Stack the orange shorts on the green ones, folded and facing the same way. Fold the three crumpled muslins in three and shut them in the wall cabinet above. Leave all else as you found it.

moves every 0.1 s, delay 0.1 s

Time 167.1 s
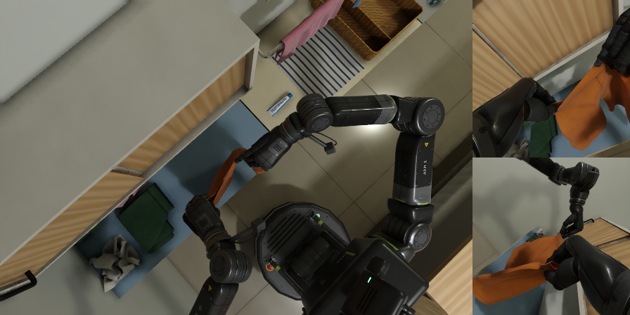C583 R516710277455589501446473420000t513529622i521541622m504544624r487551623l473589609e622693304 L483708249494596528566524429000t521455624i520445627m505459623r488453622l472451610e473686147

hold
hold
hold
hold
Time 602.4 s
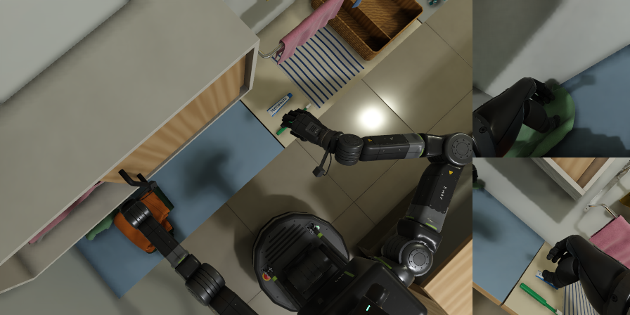C583 R548750308470593523427462557024t515527624i521566625m504567625r487567622l473570609e660719284 L393785264469594517575535444035t513477624i521428625m504428625r487428622l473425609e480742185

L515502512500504501500t503504501
L515502512501504501500t504505501
L515502512501503500500t504505501
L515502512501503500500t504505501
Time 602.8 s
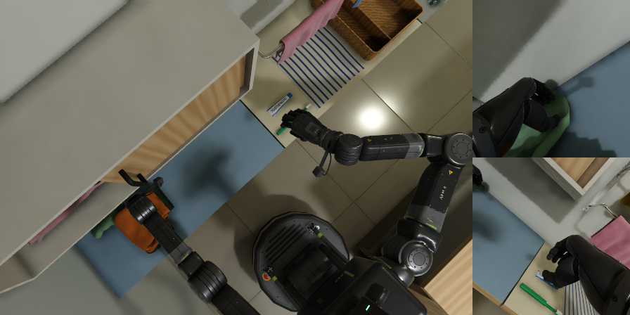C583 R548750308470593523427462557024t515527624i521566625m504567625r487567622l473570609e660719284 L398785269469593519571536439034t513476624i521428625m504428625r487428622l473425609e481745186

L515502512500504500500t504506501
L515503511500504500500
L515503511501504500500t504506501
L515503510501505500500
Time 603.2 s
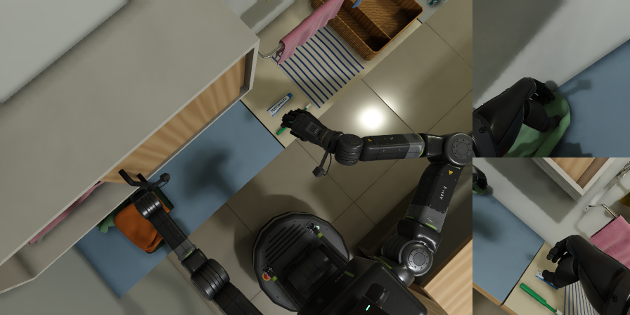C583 R548750308470593523427462557024t515527624i521566625m504567625r487567622l473570609e660719284 L404784275470593521568536436035t515478624i521428625m504428625r487428622l473425609e483746187

L516503511501505500500
L516503511502504500500
L516503511502504500500
L515503510501505500500
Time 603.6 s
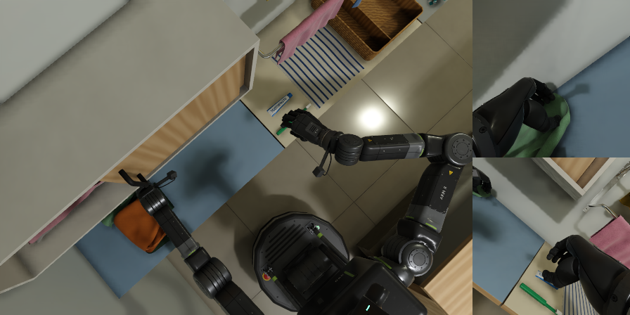C583 R548750308470593523427462557024t515527624i521566625m504567625r487567622l473570609e660719284 L410784280471592525563538432036t515478625i521428625m504428625r487428622l473425609e485749188

L516503510501505500500
L516503510502505500500t503506500
L516503511502505501500
L516503511501504501500
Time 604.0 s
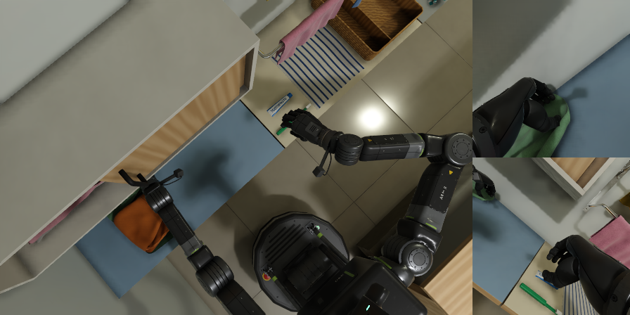C583 R548750308470593523427462557024t515527624i521566625m504567625r487567622l473570609e660719284 L416784285472592528558540429036t515479624i521428625m504428625r487428622l473425609e487751189

L515503510501504500500
L515503510502504500500t503504501
L516503510503504500500
L517504510502504500500t503503501
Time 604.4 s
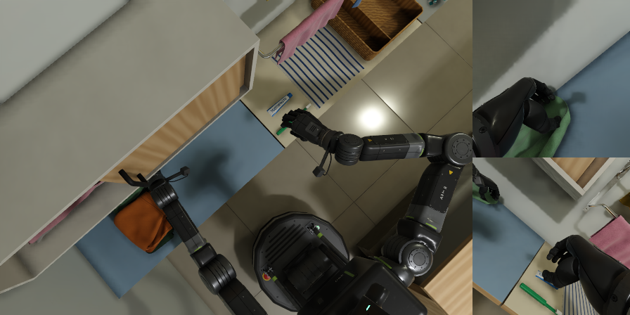C583 R548750308470593523427462557024t515527624i521566625m504567625r487567622l473570609e660719284 L422784290473591532553542426037t515480624i521428625m504428625r487428622l473425609e489752190

L516503509502504500500
L516503509503504500500
L516503509503504500500t502504501
L517503510502504500500
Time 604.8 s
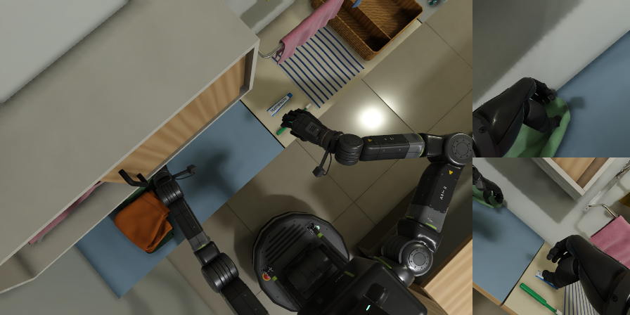C583 R548750308470593523427462557024t515527624i521566625m504567625r487567622l473570609e660719284 L428784295474589537548545425036t515479624i521428625m504428625r487428622l473425609e491754191

L517503510502504500500
L517503509503505500500
L515503508502504501500
L510503504501502500500
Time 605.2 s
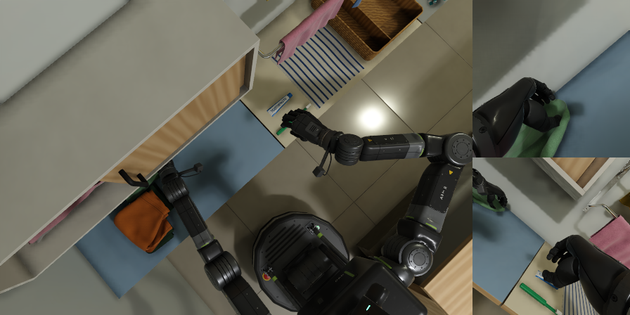C583 R548750308470593523427462557024t515527624i521566625m504567625r487567622l473570609e660719284 L435784299476588542543548424036t515478625i521428625m504428625r487428622l473425609e493756192

L505503501t502505501
hold
hold
L508503503501502500500
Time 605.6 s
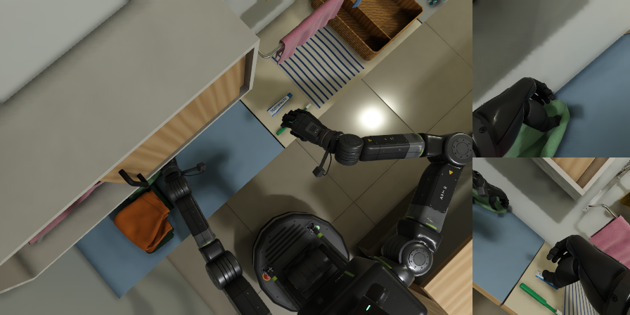C583 R548750308470593523427462557024t515527624i521566625m504567625r487567622l473570609e660719284 L437784301477587543542549423035t515478625i521428625m504428625r487428622l473425609e493756192

L514503508501503500500t501506500
L517503510501503500500
L517503510501503500500e504498504
R500499499 L517503508501503501500e500499502
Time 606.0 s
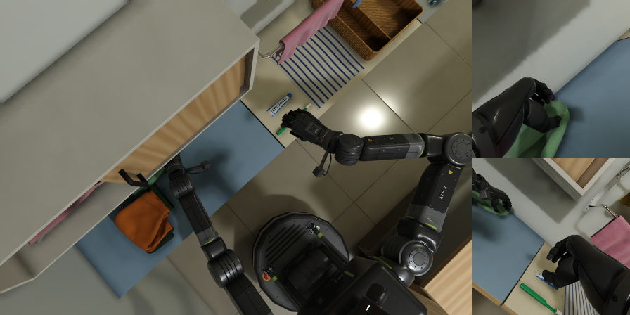C583 R548750308470593523427462557024t515527624i521566625m504567625r487567622l473570609e660719284 L441784304478587545539550423037t515479624i521428625m504428625r487428622l473425609e495756193

L517503508501503500500e501499502
L517503507501503500500e503499503
L517503508501503500500e503499503
L517503507501503500500t503505501e502499503
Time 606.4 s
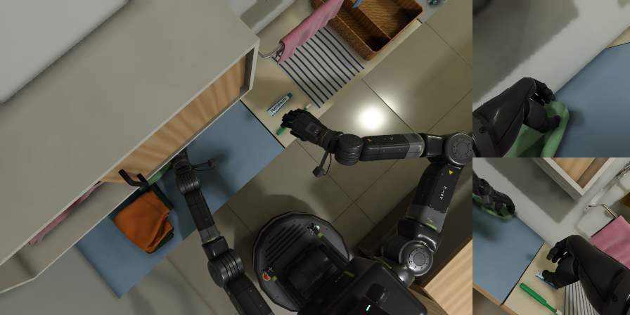C583 R548750308470593523427462557024t515527624i521566625m504567625r487567622l473570609e660719284 L448784308479586547535551422036t514479624i521428625m504428625r487428622l473425609e495755194

L517503507500503500500e501499502
L518503506500503500500e501498502
L519503506500503500500e501498502
L519503505500503499500e501499502
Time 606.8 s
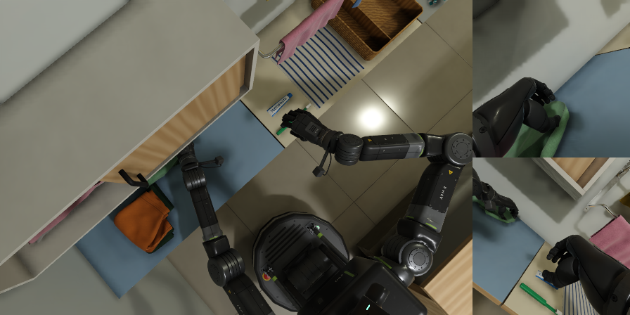C583 R548750308470593523427462557024t515527624i521566625m504567625r487567622l473570609e660719284 L455784312480585548531552420036t515478624i521428625m504428625r487428622l473425609e495754195

L519503505500503499500t503506501e502501502
L519503504500503500500e502501501
L519503503500503500500e502501500
L519503502500503499500e502502500
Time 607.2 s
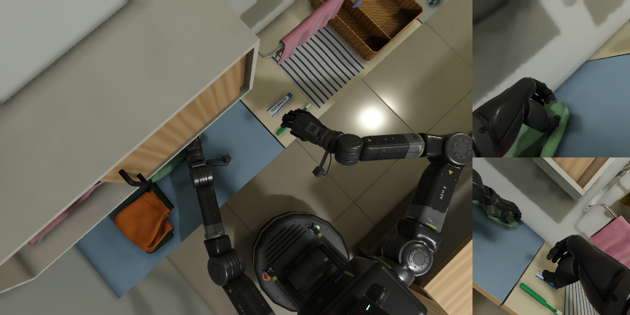C583 R548750308470593523427462557024t515527624i521566625m504567625r487567622l473570609e660719284 L463784315482585549527552419035t515478624i521428625m504428625r487428622l473425609e496754195

L519503502
L519503501499502499500t503507501
L520503500e501503500
L520503499498502499500t503507501e499502499
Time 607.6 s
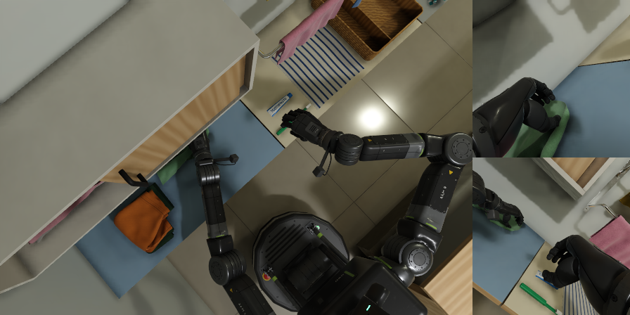C583 R548750308470593523427462557024t515527624i521566625m504567625r487567622l473570609e660718284 L471784316485586549525552418036t515478624i521428625m504428625r487428622l473425609e496755195

L520503498498502499500e500503499
L520503498498502499500
L520503497
L520503495498501500500
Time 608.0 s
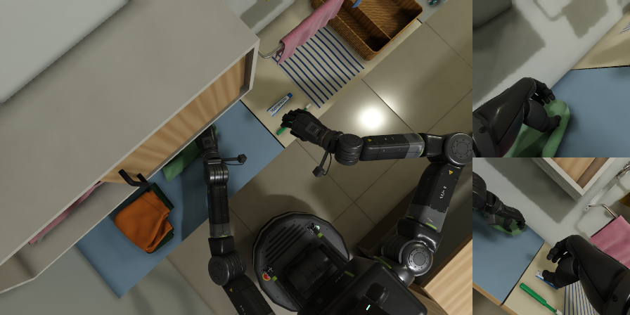C583 R548750308470593523427462557024t515527624i521566625m504567625r487567622l473570609e660719284 L479784316487587548523549416036t515478624i521428625m504428625r487428622l473425609e496756194

L519503494498502499500
L518504494498502499500
L518504493498502499500
L518504492497502499500
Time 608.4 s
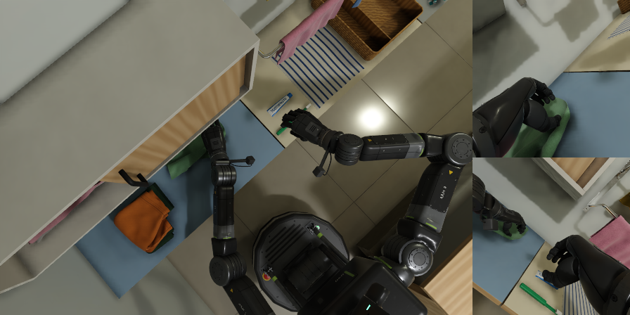C583 R548750308470593523427462557024t515527624i521566625m504567625r487567622l473570609e660719284 L486784314488588546521547415035t516478624i521428625m504428625r487428622l473425609e497759193

L518504491497502499500t501508501
L518504490497501499500
L516504489497501499500
L510503492
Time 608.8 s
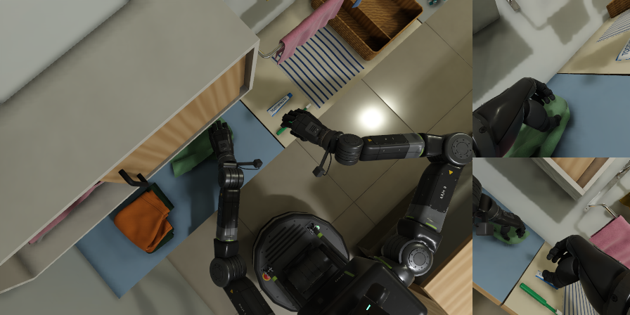C583 R548750308470593523427462557024t515527624i521566625m504567625r487567622l473570609e660719284 L494784311490590543520544412035t516478625i521428625m504428625r487428622l473425609e497762191

Lt501509500
hold
hold
hold
R497499500 L499493497t500504501
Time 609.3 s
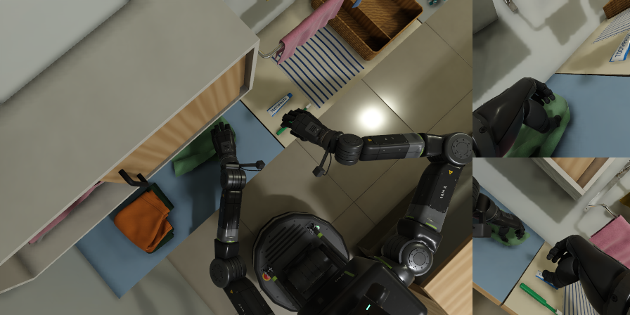C583 R548750308470593523427462557024t515527624i521566625m504567625r487567622l473570609e660719284 L495784310491590542520543412036t516479624i521428625m504428625r487428622l473425609e497762190

R495500503t500499500i500501500 L496483496499499500500t500499500i500503499m500501499r500506500l500506500
R492500505 L492477496500498500500t500490499i500505499m500503499
R490501505r500501500 L490479495500497500500t500489498i500505499
R487502505500499500500 L487484494500497500500t499500501i500498501m500500501r500496500l500496500
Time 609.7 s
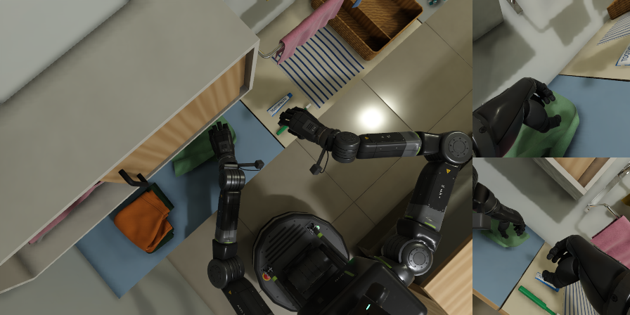C583 R546750310470593523427462557025t515527624i521567625m504567625r487567622l473570609e658719285 L493778309490591541521542412030t516475624i521431625m504430624r487433622l473430609e495761190

R484504506t500499500m500501500l500501500 L483489494500497500500t499503501i500497501l500496500
R478508506501499500500 L475491492500496500500t499504501e489493495
R472511505i500501500 L468492490501495500500t500501500r500499499e487493492
R467513505501499501500 L462493488501495500500
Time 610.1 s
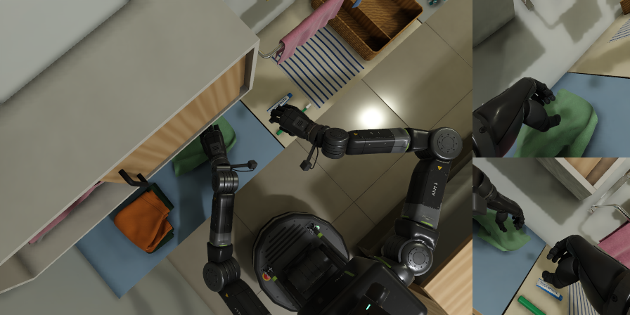C583 R538754313470593523426462556027t515526624i521567625m504568625r487568622l473570609e651719288 L484774306487591540526542413033t515477624i521429625m504429626r487428622l473427609e491758189

R465515505 L460495488500496500500
R465516505500499501500 L462496489500496500500
R465515504r500501500 L464496490500495500500m500501500r500501500
R467513504501499501500e467505503 L469497491500496500500
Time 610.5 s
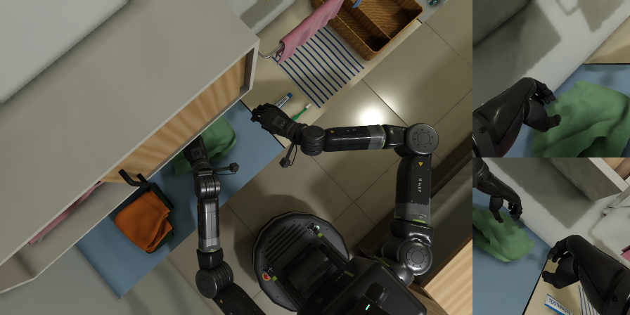C583 R524760315469592522426462555027t515526624i521568625m504568625r487568622l473570609e637722291 L469772303485590540531543415033t515477624i521429625m504429626r487428621l473427609e486756185

R469512504 L473499493500496500500
R470511505501499501500t500499500 L476500495500496500500
R468512504501499501500i500501500m500501500l500501500 L477501496500497500500t500499500i500501500l500501500
R468511504 L478502496500497500500
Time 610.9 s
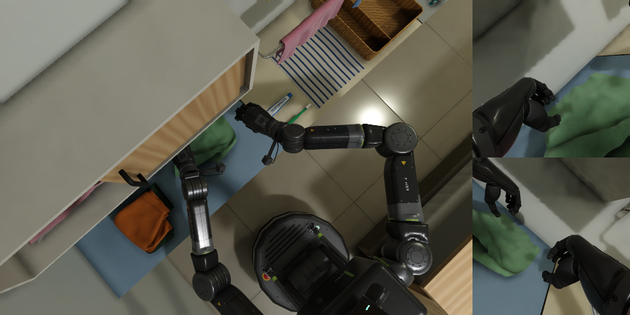C583 R509766318468592523425461553028t515525624i521568625m504568625r487569622l473570609e624725292 L456772300483591539537542417032t515477624i521429625m504430625r487429621l473427609e484753184

R468510504501500501500 L479503496500497500500
R471510504 L482503497501497501500
R474510503501500501500r500501500 L484504497m500501500
R478510502502499502500 L487504498500497500500
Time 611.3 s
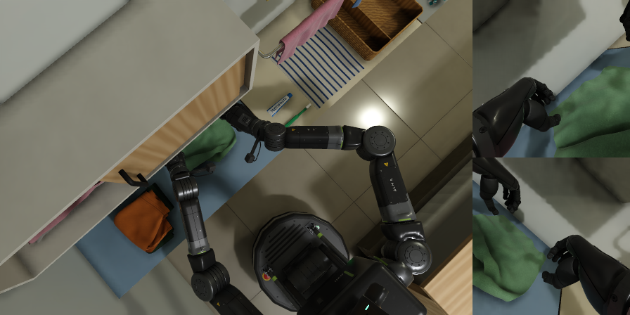C583 R497771320467592523425460553029t515525624i521569625m504569625r487569622l472571609e610729290 L448774299481590538540543419031t515476624i521430625m504430625r487429621l473428609e483752185

R483510502 L489504498500497500500
R490511501e486505496 L494505499500498500500
R494510500 L497506499
R497510499 L499507499500499500500
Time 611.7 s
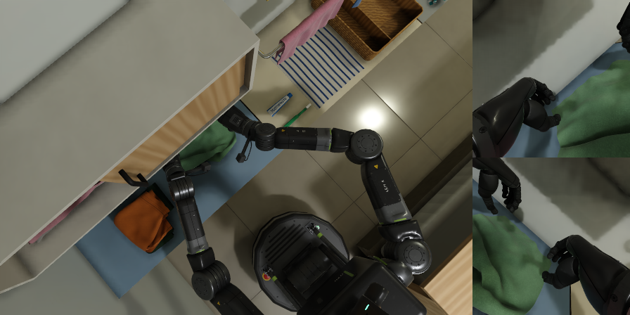C583 R489777322466591524425458552029t515525624i521569625m504569625r487570622l472571609e603732288 L443777299480591538543542420030t515476624i521430625m504431625r487429621l473428609e484751185

R499511498 L500508499
R499511499 L500510499
R499511500 L500511499
R500510499 L500513498
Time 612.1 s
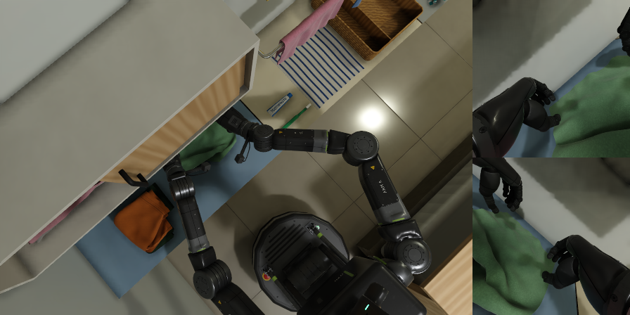C583 R488782322466591524425458552029t515525624i521569625m504569625r487570622l472571609e601735287 L442781299480591537543542420030t515476624i521430625m504431625r487429621l473428609e485752186

R500510499 L501512498
R500505499 L501507498
Rt500499500 L500502499
hold
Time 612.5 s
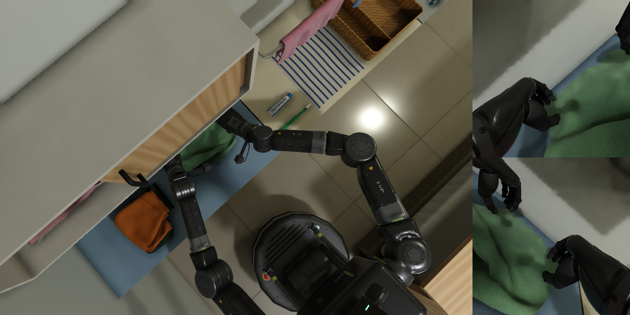C583 R488785322465591524425458552028t515526624i521569625m504569625r487570622l472571609e600737287 L442785299480590538543543420029t515475624i521430625m504431625r487429621l473428609e486754186

Rt500497500
R501500498 L501501498
R504500494t500496501 L504502492t500502501
R507500489 L508501486t500503501
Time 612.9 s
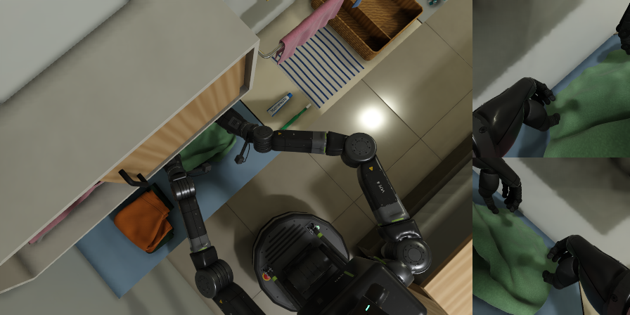C583 R488785321466591524425458552028t515526624i521569625m504569625r487570622l472571609e600737287 L442785299480591537543543420028t515473624i521430625m504431625r487429621l473428609e486754186

R510500485 L511501481500499500500t500505501
R511500484t500495501 L512500481t500507501e493513480
R510500485500501500500t500494501 L511501482500499500500t500507501e493511481
R510500486t500494501e508501502 L511502482t500507501
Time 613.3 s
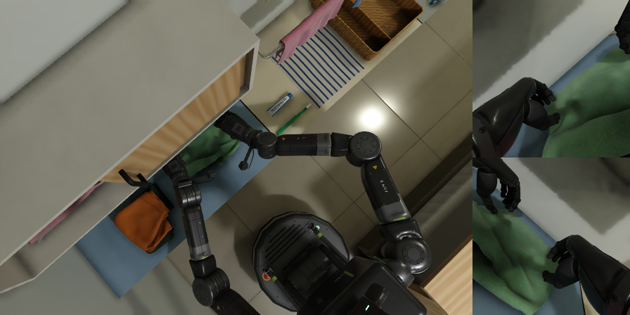C583 R492785316465591524426458552028t515526624i521569625m504569625r487570622l472571609e605739288 L447785292479590538544543421028t515473624i521430625m504431625r487429621l473428609e483760178

R510501485t500494501e508501502 L511502481t500507501
R510501485e509502501 L511502481499499499500
R510501485e508503501 L511502482t500508501
R510501485500501500500t500494501e508503501 L511502482500499500500
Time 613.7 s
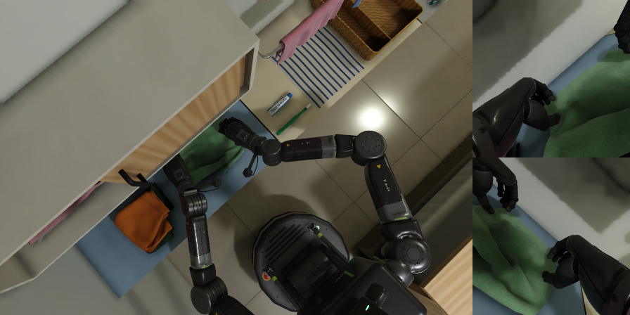C583 R496785310465591524426458552029t515525624i521569625m504569625r487570622l472571609e609739289 L451785285479590537545543421029t515474624i521430625m504431625r487429621l473428609e481764171

R510501486 L511503482500499500500
R510501485 L511503482t499508501
R511501485t501493501 L511503482t499509501
R511502485 L511503482499499500500
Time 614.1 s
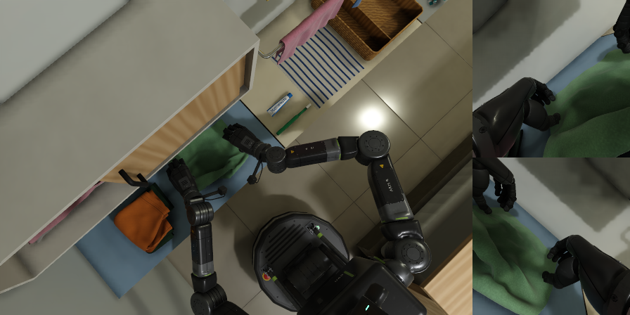C583 R499785305465590525427457553029t515525624i521569625m504569625r487570622l472571609e612740289 L455785279478590538545544422028t515474624i521430625m504431625r487429621l473428609e481768164

R510502485 L512503482t499510501
R510502484 L512503481
R511502484 L511503481
R511502485 L511503482t500510501
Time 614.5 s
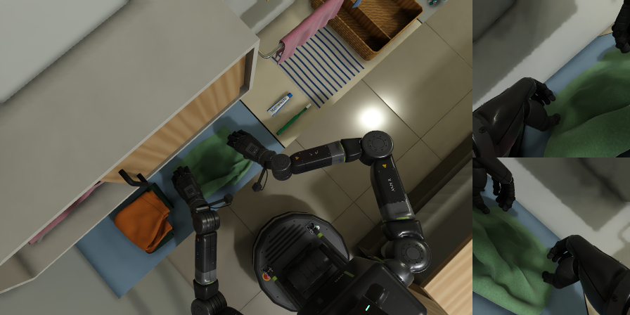C583 R503785298465590525427457553029t515525624i521569625m504569625r487570622l472571609e615742289 L460785272478590537546543422029t515475624i521430625m504431625r487429621l473428609e481771158

R510502485e505500500 L511503482
R510502485t501493501 L511503482t500510501
R510501484 L511503482t499510501
R511502484 L512503482
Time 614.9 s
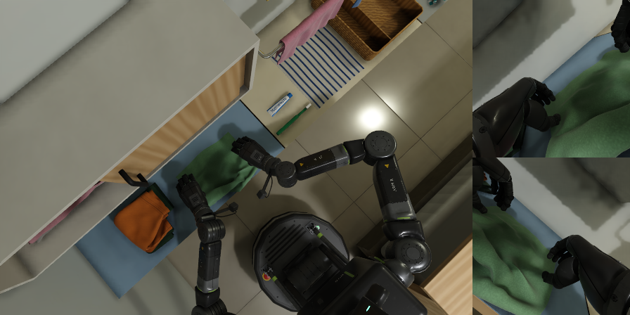C583 R508785292465590525427457553029t515525624i521569625m504569625r487570622l472571609e618742289 L465784264478590537546543422030t515475624i521430625m504431625r487429621l473428609e481773151

R511502484t500493500 L512504482
R511502484 L512504482
R510502484 L512504481t500510501
R510501485t500493501 L512503482e499502484
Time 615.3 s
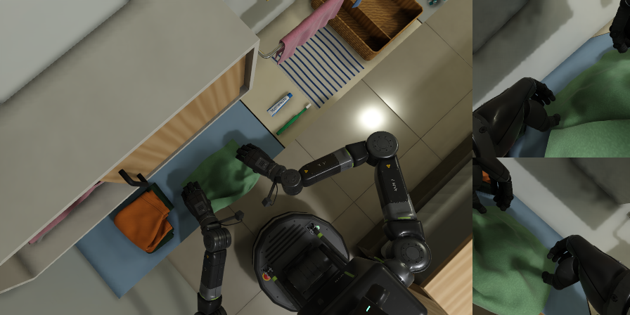C583 R512785285465590525427457553030t515524624i521569625m504569625r487570622l472571609e620744289 L469785257478590537546543422030t515475624i521430625m504431625r487429621l473428609e481775145

R511501485e503501500 L512503482
R510502486e503500500 L511504483t500511501
R507502490 L507504488
hold
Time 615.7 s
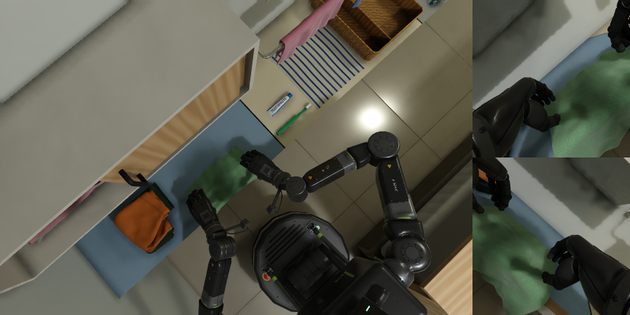C583 R515785279465590525427457553030t515524624i521569625m504569625r487570622l472571609e622744289 L474785250478590537546543422030t515475624i521430625m504431625r487429621l473428609e481776139

hold
Rt500494502
L501504499
hold
